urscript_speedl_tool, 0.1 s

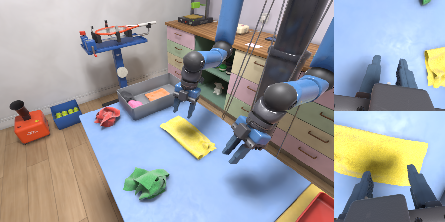R 53 489 615, -16 98 -9, -86 -10 50, 57. L 188 471 367, -45 88 -15, -32 0 95, 28. Base. Camera 607, -2 62 79, 100 3 0

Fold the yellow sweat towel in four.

speedl(in_tool([0.043, -0.049, 0.016, 0.04, -0.24, 0.61]), a=5) # right
rq_move(101) # right
speedl(in_tool([0.040, -0.022, 0.015, -0.08, 0.05, 0.10]), a=5) # left
rq_move(180) # left
set_base([0.000, 0.000, 0.00])
